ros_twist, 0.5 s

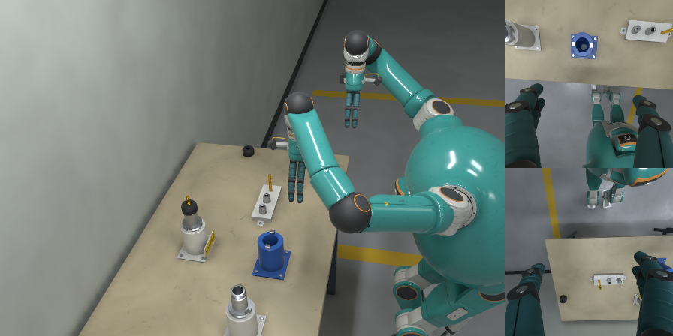R 340 -150 348, 0 0 -100, 0 100 0, 126, tips 0 -75 146, 12 74 147, -12 74 147. L 456 203 326, 0 0 -100, 0 -100 0, 126, tips 0 75 145, 12 -74 147, -12 -74 147. Base. Camera 275 1244 1163, 23 -77 -60, -97 -24 -7

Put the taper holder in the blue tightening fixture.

right_twist: {linear: {x: 0.000, y: 0.000, z: 0.000}, angular: {x: 0.00, y: 0.00, z: 0.00}}
right_gripper: {position: 0.126}
right_thumb: {thumb_x: 0.000, thumb_y: 0.000, thumb_z: 0.000}
right_index: {index_x: 0.000, index_y: 0.000, index_z: 0.000}
right_middle: {middle_x: 0.000, middle_y: 0.000, middle_z: 0.000}
left_twist: {linear: {x: 0.000, y: 0.000, z: 0.000}, angular: {x: 0.00, y: 0.00, z: 0.00}}
left_gripper: {position: 0.126}
left_thumb: {thumb_x: 0.000, thumb_y: 0.000, thumb_z: 0.000}
left_index: {index_x: 0.000, index_y: 0.000, index_z: 0.000}
left_middle: {middle_x: 0.000, middle_y: 0.000, middle_z: 0.000}
cmd_vel: {linear: {x: 0.029, y: 0.001}, angular: {z: 0.113}}
